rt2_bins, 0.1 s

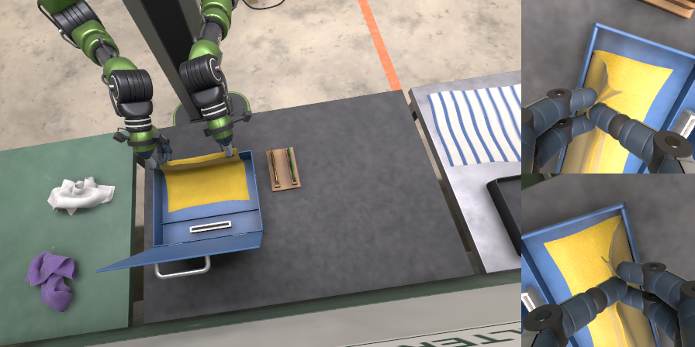R 534 -20 125, 14 0 -99, -97 21 -14, 0, tips 0 6 140, 12 15 144, -12 16 145. L 534 172 126, 14 0 -99, 97 20 14, 0, tips 0 -6 139, 12 -17 144, -12 -16 144. Base. Camera 887 264 835, -36 -2 -93, 15 99 -7

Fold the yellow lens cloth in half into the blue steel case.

0 128 128 128 128 128 128 255 128 128 128 128 128 128 128 128 128 128 128 128 128 128 128 255 128 128 128 128 128 128 128 128 128 128 128 128
